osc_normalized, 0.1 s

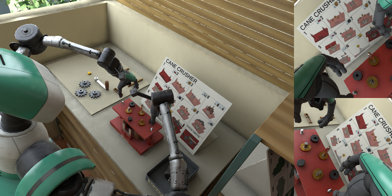R 510 -167 181, -10 1 -99, 89 44 -9, 43, tips 15 18 125, 23 77 125, 6 77 125, -10 40 66, -21 39 60. L 528 17 187, -10 0 -99, -96 27 10, 48, tips 15 -15 124, 24 -78 125, 6 -78 125, -10 -40 66, -21 -39 60. Base. Camera 9 -489 846, 59 44 -68, 66 -74 9

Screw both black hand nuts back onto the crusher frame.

[0.012, 0.021, -0.004, 0.011, -0.019, 0.114, 0.01, 0.000, 0.000, 0.000, 0.000, 0.000, 0.000, 0.000, 0.000, 0.000, 0.000, 0.000, 0.000, 0.000, 0.000, 0.000, 0.011, -0.021, -0.004, -0.003, -0.023, -0.068, 0.00, 0.000, 0.000, 0.000, 0.000, 0.000, 0.000, 0.000, 0.000, 0.000, 0.000, 0.000, 0.000, 0.000, 0.000, 0.000, 0.000, 0.000, 0.000]
